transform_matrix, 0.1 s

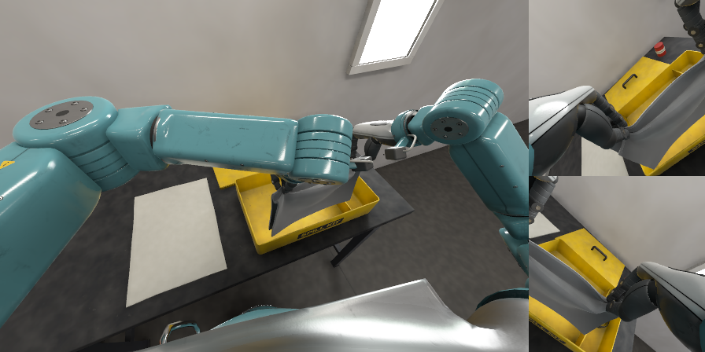R 398 -305 288, 0 0 -100, 99 16 0, 2, tips 15 36 124, 22 50 126, 5 56 124. L 365 -107 288, 0 0 -100, -99 -16 0, 0, tips 16 -31 124, 21 -45 124, 4 -42 123. Base. Head -11 50. Camera 114 -15 634, 62 -13 -77, -20 -98 0
right matrix: -0.158 0.987 0.004 0.398 0.987 0.158 0.001 -0.305 0.001 0.004 -1.000 0.288; gripper: 0.002; thumb: 0.015 0.036 0.124; index: 0.022 0.050 0.126; middle: 0.005 0.056 0.124
left matrix: 0.165 -0.986 0.001 0.365 -0.986 -0.165 -0.002 -0.107 0.002 -0.001 -1.000 0.288; gripper: 0.000; thumb: 0.016 -0.031 0.124; index: 0.021 -0.045 0.124; middle: 0.004 -0.042 0.123
base: 0.000 0.000 0.000
head: -0.200 0.880

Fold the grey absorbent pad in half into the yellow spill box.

right matrix: -0.159 0.987 0.004 0.397 0.987 0.159 0.001 -0.304 0.000 0.004 -1.000 0.285; gripper: 0.000; thumb: 0.020 0.070 0.107; index: 0.017 0.024 0.112; middle: 0.004 0.050 0.120
left matrix: 0.164 -0.986 0.001 0.364 -0.986 -0.164 -0.002 -0.106 0.002 0.000 -1.000 0.285; thumb: 0.020 -0.065 0.109; index: 0.018 -0.024 0.112; middle: 0.005 -0.036 0.119
